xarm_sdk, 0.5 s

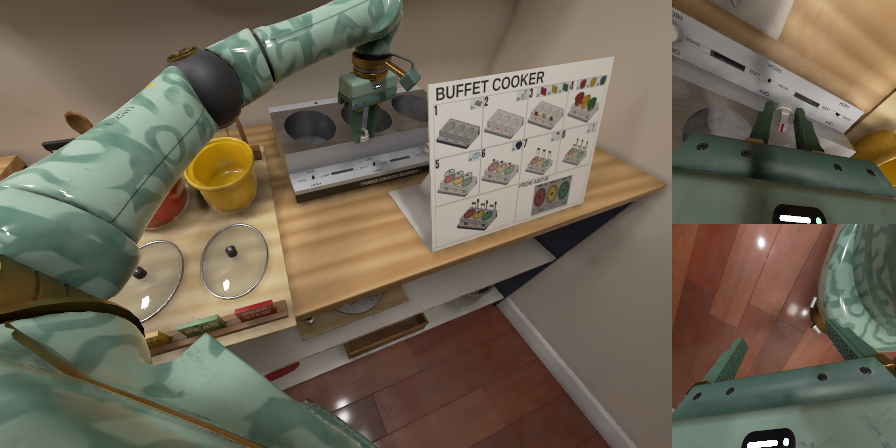R 83 -323 363, -26 0 -97, -1 100 0, 110. L 640 235 981, 0 1 -100, -89 45 1, 29. Base. Head 30 50. Camera 179 39 1263, 56 32 -77, 50 -87 0
right.set_servo_cartesian([82.7, -323.1, 362.8, 179.9, -14.9, -179.4])
right.set_gripper_position(850)
left.set_servo_cartesian([640.3, 235.2, 981.3, 179.7, 0.7, -116.5])
left.set_gripper_position(222)
base.move(0.0, 0.0, 0.0)
head.move(30.1, 50.0)

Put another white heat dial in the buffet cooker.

right.set_servo_cartesian([82.7, -323.1, 362.7, 179.9, -14.9, -179.4])
left.set_servo_cartesian([655.4, 204.3, 944.3, 179.7, 0.7, -132.0])
left.set_gripper_position(10)
